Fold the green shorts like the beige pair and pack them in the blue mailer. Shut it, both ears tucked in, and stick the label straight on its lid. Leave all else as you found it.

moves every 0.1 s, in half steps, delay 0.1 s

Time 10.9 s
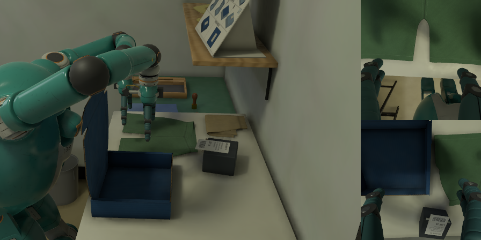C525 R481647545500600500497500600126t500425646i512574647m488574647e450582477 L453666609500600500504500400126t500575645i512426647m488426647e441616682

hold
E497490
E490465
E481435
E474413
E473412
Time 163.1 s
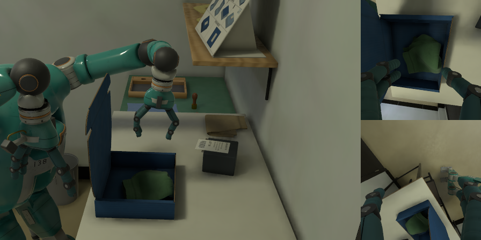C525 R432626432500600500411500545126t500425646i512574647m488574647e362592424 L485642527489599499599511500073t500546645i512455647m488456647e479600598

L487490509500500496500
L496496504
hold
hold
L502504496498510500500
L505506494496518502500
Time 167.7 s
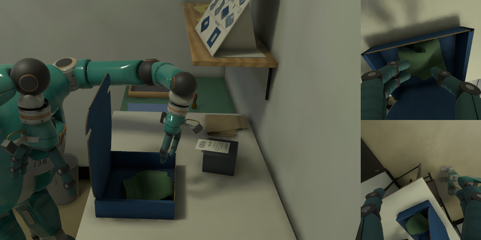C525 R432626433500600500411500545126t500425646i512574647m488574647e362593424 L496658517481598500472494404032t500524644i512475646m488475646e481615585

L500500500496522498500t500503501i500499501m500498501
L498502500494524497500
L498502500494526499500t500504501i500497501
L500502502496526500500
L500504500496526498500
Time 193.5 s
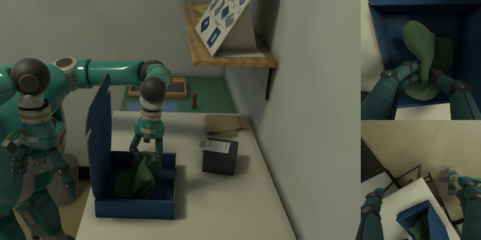C525 R432626433500600500411500545126t500425646i512574647m488574647e362592424 L481661515494600499401494510003t500515646i512495648m488495647e481617588

L479460492501502492500
L479460492
L479462492500502500500e491468487
L479464490500502500500e489460491
L479468490500502500500e487458489
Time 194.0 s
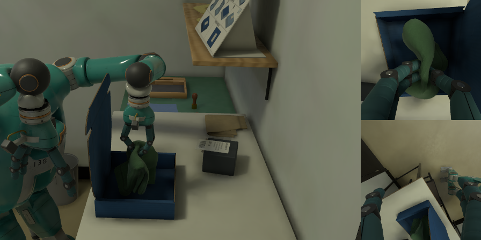C525 R432626433500600500411500545126t500425646i512574647m488574647e362592424 L475650513500600500401500512003t500515646i512495648m488495647e479606585

L477480490
L479494492
L481504492500500502500
L481512492499500506500
L478520494499500508500
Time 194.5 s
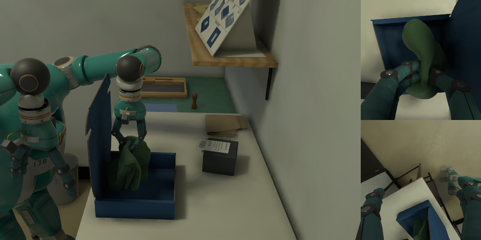C525 R432626433500600500411500545126t500425646i512574647m488574647e362592424 L469647510499600500401499512003t500515646i512495648m488495647e477604582

L480524494499500506500
L490514497
L498504500
L500500500
hold
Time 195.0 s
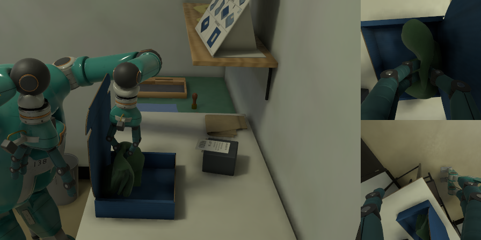C525 R432626432500600500411500545126t500425646i512574647m488574647e362592424 L466651509496600499401496512003t500515646i512495648m488495647e478606582

hold
hold
hold
hold
hold
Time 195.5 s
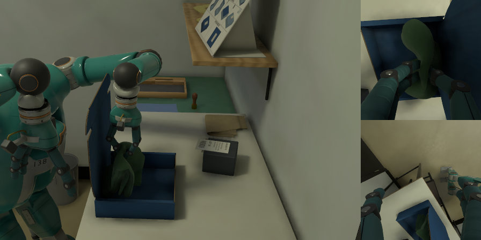C525 R432626432500600500411500545126t500425646i512574647m488574647e362592424 L466651509496600499401496512003t500515646i512495648m488495647e478606582

hold
hold
hold
hold
hold
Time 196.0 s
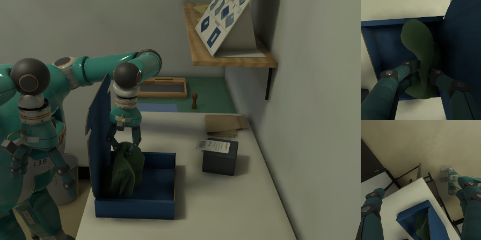C525 R432626432500600500411500545126t500425646i512574647m488574647e362592424 L466651509496600499401496512003t500515646i512495648m488495647e478606582

hold
L498508500500502504500
L496516500501502506500
L496518500501500506500
L496518500499500506500
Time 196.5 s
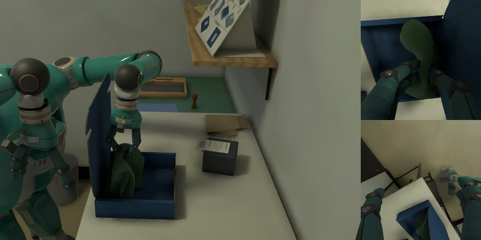C525 R432626433500600500411500545126t500425646i512574647m488574647e362592424 L465653509493600500401493513003t500515646i512495648m488495647e478608582

L496520500499500506500
L496520500499500506500
L498522500499500506500
L500524500499502506500
L502528500
